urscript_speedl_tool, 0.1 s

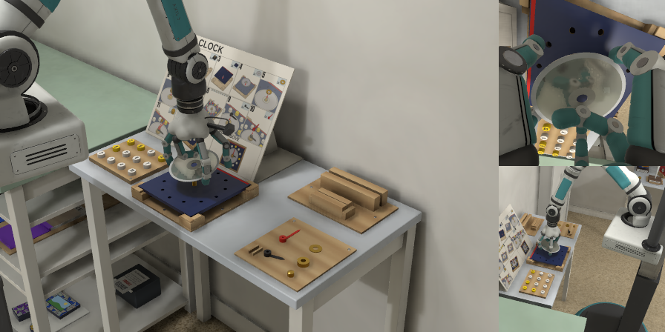R -142 840 1481, 0 100 0, -99 0 -15, 93, tips 0 -80 147, 62 -20 148, -12 -17 99, -38 51 148, -51 -17 147. Base. Camera 923, -1 49 87, 100 1 0

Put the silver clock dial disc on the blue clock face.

speedl(in_tool([-0.007, -0.006, 0.073, 0.00, 0.00, 0.00]), a=5)
rq_move(108)
set_thumb([0.000, 0.000, 0.000])
set_index([0.000, 0.000, 0.000])
set_middle([0.000, 0.000, 0.000])
set_ring([0.000, 0.000, 0.000])
set_little([0.000, 0.000, 0.000])
set_base([0.000, 0.000, 0.00])
